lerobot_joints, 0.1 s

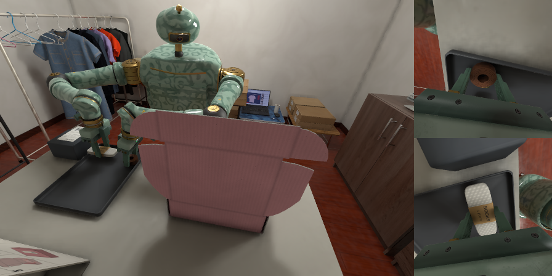R joints 98 58 -85 124 119 -110 11, 463 -240 794, 0 0 -100, -100 -1 0, 46. L joints 99 -1 -92 91 108 -92 30, 460 -123 768, 0 -20 -98, 100 1 0, 52. Torso joints 156. Base. Camera 991 282 1266, -83 -14 -54, -19 98 4
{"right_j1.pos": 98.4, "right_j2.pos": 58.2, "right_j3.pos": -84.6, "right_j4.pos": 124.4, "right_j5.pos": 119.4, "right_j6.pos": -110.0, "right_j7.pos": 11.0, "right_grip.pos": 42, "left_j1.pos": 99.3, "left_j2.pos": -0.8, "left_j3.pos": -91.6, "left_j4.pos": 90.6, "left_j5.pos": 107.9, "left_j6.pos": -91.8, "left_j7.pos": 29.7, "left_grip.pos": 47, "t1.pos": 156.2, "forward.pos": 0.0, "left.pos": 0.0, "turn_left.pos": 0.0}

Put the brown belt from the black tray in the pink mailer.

{"right_j1.pos": 98.5, "right_j2.pos": 58.2, "right_j3.pos": -84.6, "right_j4.pos": 124.4, "right_j5.pos": 119.5, "right_j6.pos": -110.0, "right_j7.pos": 11.0, "right_grip.pos": 37, "left_j1.pos": 99.9, "left_j2.pos": -0.8, "left_j3.pos": -91.3, "left_j4.pos": 90.7, "left_j5.pos": 108.8, "left_j6.pos": -92.2, "left_j7.pos": 29.9, "left_grip.pos": 40, "t1.pos": 156.1, "forward.pos": 0.0, "left.pos": 0.1, "turn_left.pos": 0.0}
